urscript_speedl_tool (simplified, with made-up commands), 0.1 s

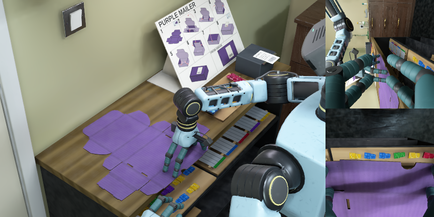R 77 1071 1146, 0 100 0, -61 0 -79, 112, tips 19 -78 124, 19 78 124, -19 78 123, -19 -78 123. L 35 1019 895, 61 18 77, -11 98 -14, 19, tips 19 18 131, 19 -18 131, -19 -18 131, -19 18 131. Base. Camera 1879, 0 61 80, 100 -1 0

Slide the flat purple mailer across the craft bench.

right: speedl(in_tool([-0.009, 0.001, -0.046, 0.00, 0.00, 0.00]), a=5)
right: rq_move(0)
right: set_thumb([0.000, 0.000, 0.000])
right: set_index([0.000, 0.000, 0.000])
right: set_middle([0.000, 0.000, 0.000])
right: set_ring([0.000, 0.000, 0.000])
left: speedl(in_tool([0.000, 0.000, 0.000, 0.00, 0.00, 0.00]), a=5)
left: rq_move(209)
left: set_thumb([0.000, 0.000, 0.000])
left: set_index([0.000, 0.000, 0.000])
left: set_middle([0.000, 0.000, 0.000])
left: set_ring([0.000, 0.000, 0.000])
set_base([0.000, 0.000, 0.00])
